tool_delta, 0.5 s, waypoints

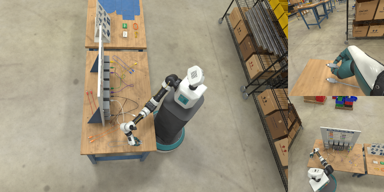R 180 1894 473, 69 72 -1, -5 3 -100, 2, tips 15 34 124, 16 58 125, 7 44 64, -10 41 57, -22 41 52. Base. Camera 1968, 11 88 45, 99 -12 0

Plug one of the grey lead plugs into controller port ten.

R491442406484495549498t501514496i502487496m500501499r500503498l500500500 B500500500
